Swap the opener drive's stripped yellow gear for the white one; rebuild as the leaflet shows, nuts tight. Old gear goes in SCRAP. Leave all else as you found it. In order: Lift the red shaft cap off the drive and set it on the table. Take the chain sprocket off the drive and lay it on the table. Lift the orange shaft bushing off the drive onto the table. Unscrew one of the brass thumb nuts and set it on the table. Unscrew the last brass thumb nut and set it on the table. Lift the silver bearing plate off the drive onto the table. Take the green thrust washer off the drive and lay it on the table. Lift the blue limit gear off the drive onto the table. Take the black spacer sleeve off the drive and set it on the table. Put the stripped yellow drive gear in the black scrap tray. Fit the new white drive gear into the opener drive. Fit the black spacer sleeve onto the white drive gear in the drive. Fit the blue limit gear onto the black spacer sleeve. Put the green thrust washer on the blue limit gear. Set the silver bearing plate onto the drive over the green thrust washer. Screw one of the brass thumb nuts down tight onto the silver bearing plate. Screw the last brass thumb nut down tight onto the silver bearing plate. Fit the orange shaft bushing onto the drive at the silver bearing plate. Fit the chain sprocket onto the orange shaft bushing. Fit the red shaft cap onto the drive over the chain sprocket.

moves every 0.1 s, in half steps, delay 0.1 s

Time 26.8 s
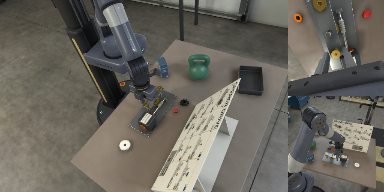C550 R469681393500600500582500443035e449556441

hold
hold
hold
hold
R500498500500456500500
R500498500500412500500
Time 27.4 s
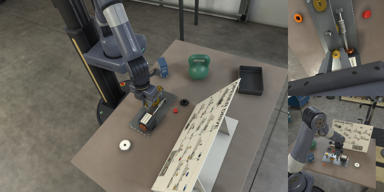C550 R469681394500600500582500443022e450556441

R500498500500394500500
R500498500500394500500
R500498500500394500500
R500498500500394500500
R500498500500396500500
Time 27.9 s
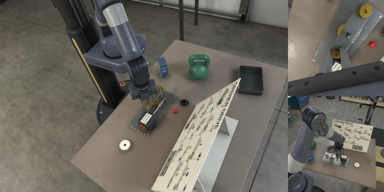C550 R469681394500600500596500529022e449556441

R500498500500396500500
R500498500500396500500
R500498500500394500500
R500498500500394500500
R500498500500392502500
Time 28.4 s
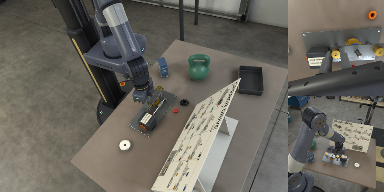C550 R469681394500600500530500595022e449556441

R500498500500394502500
R500498500500394500500
R500498502500396500500
R500498502500394500500
R500498502500392500500
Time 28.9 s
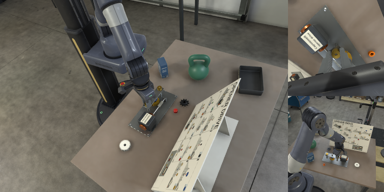C550 R469681393500600500437500577022e449556441

R500498502500394500500
R500498502500396502500
R500498502500400502510
R500498502500438500507
R500498502500478500500
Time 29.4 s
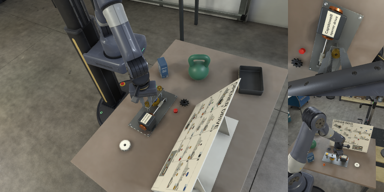C550 R469681393500600500400500491022e449556441

hold
hold
hold
R498500500500508500500
R498500500500546500500
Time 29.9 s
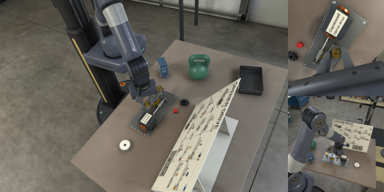C550 R469681394500600500402500482029e449556441

R500500500500588500500
R500500502500608500500
R500500502500610500500
R500498500500612500500
R500498500500614500500
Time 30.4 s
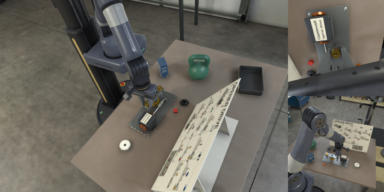C550 R469681394500600500415500553029e449556441

R498498500500612500500
R498500502500614500500
R500500502500612500500
R500500502500612500500
R500498500498612500500
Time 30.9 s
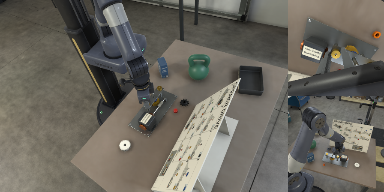C550 R469681394500600500504500600029e449556441

R500498500498612500500
R500500500500610498500
R498500500500612498500
R498498500500614500500
R500498502500612500500
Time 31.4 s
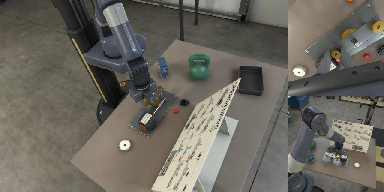C550 R469681393500600500588500547029e449556441

R500500502500612498500
R500500502500612498500
R500498500500614500500
R500498500500610500500
R500500500500612500500
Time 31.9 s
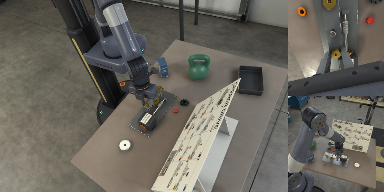C550 R469681394500600500585500447029e449556441

R498500502500612500500
R500500502498614500500
R500498500498612500500
R500498500500612498500
R498500500500614498500
